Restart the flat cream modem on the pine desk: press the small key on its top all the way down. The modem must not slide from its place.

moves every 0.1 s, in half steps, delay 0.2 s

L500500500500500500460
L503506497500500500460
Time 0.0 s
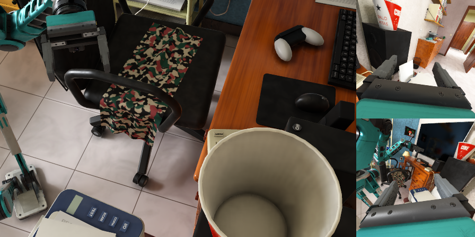C556 R354669319581507559555457429094e258694332 L460660382523507403403498477094e397706454

L508516490501498498460
L522532479501494498460
L535548467503492499460
L550556462506490500460
L565558462512490503460
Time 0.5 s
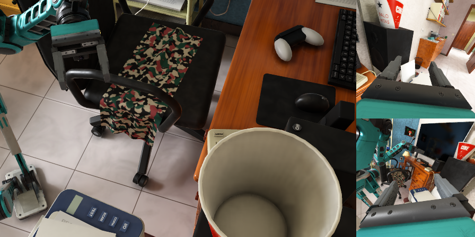C556 R354669319581507559555457429094e258694332 L464665379526507404403499474068e396707452

L580552468516490504460
L590546480519490506460
L594538497525492508463
L596530513528492511500
L593524527530494512500
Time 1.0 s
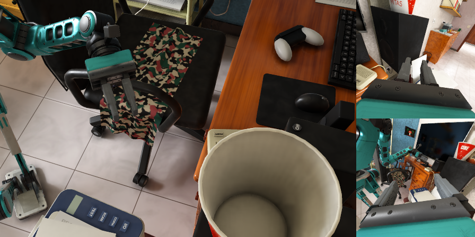C556 R354669319581507559555457429094e258694332 L484679371533521408406500466023e406707447

L583520536531494515500
L572516540533494515500
L566514540533496514500
L559514541533498514500
L553514541532498513500
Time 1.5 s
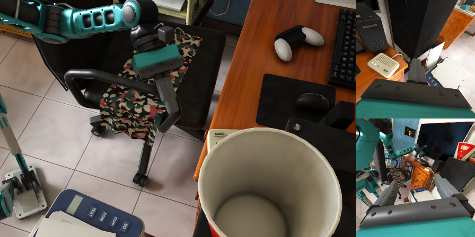C556 R354669319581507559555457429094e258694332 L507685379533551421408499461000e430695451

L547514538532498513500
L544516540533500514500
L543516539532500513500
L538520535532500513500
L533522526528500511500
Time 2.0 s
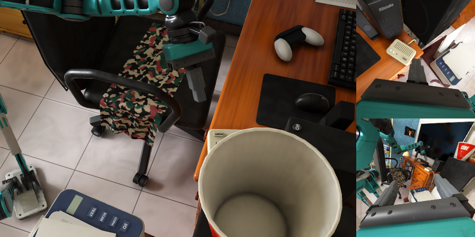C556 R354669319581507559555457429094e258694332 L521690390525577441408499461000e445678452

L527522519524500510500
L517520511519500508500
L509516504513500505500
L503510499508500501500
hold
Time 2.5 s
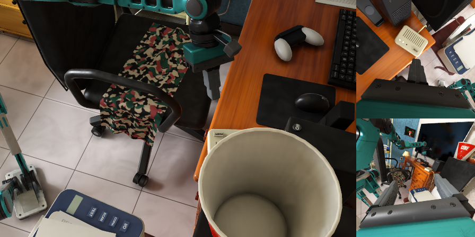C556 R354669319581507559555457429094e258694332 L528696395517590460408499461000e455663449

L500500500500500500500
hold
hold
L503504493
L508514481
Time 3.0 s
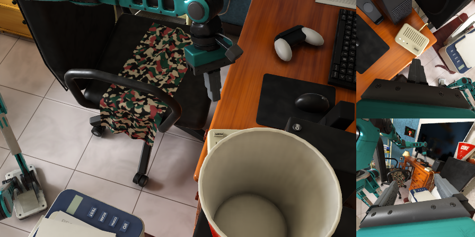C556 R354669319581507559555457429094e258694332 L529696395516591462408500461000e455662449

L511526468
L515538458
L517546457
L517550459
L511548468
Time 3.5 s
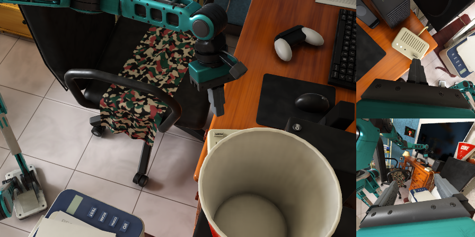C556 R354669319581507559555457429094e258694332 L531703388516591462408500461000e457662443

L506546479
L504538491
L501530498
L500520500
L500516500
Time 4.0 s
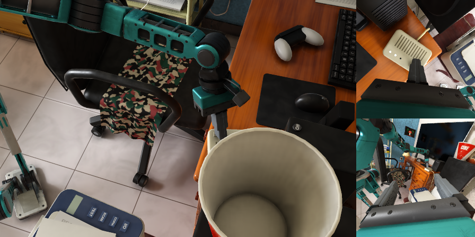C556 R354669319581507559555457429094e258694332 L534715381516591462408500461000e458667433

L500514500
L500518500
hold
hold
L500510500
L499496502502500501540
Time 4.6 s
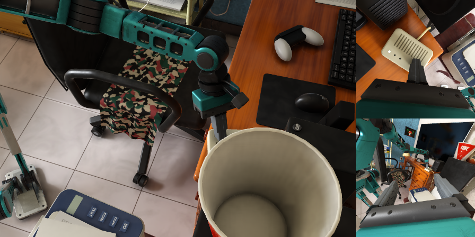C556 R353669319581507559555457429094e258694332 L534717381517591462408500461000e457668432

L499474502500500500540
L498448504500500500540
L496434509500500500540e508472523
L495430511500500500540e507468526
L494428515500500500540
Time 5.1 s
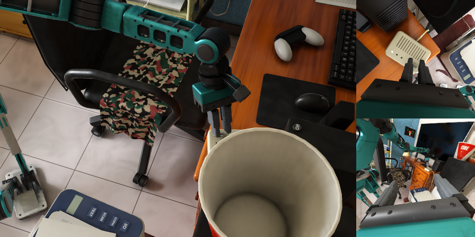C556 R354669319581507559555457429094e258694332 L533709382516591462408500461022e458666434

L493430517500500500540
L492436519500500500540
L491444516499500502540
L493460512499500502532
L496474509
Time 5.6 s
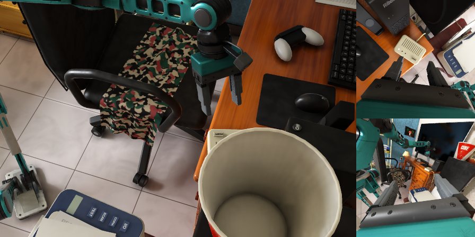C556 R354669319581507559555457429094e258694332 L531691386517591462408500461067e459658441

hold
hold
L500500500
L500500500
hold
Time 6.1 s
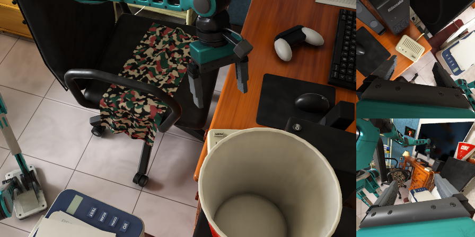C556 R354669319581507559555457429094e258694332 L531686388516591462408500461094e459656443

hold
hold
hold
hold
hold
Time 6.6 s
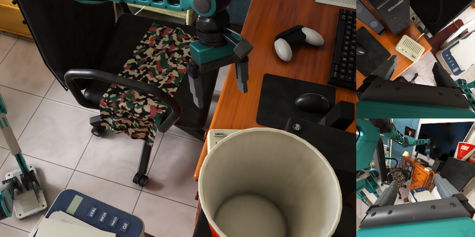C556 R354669319581507559555457429094e258694332 L531686388516591462408500460094e459655443

done
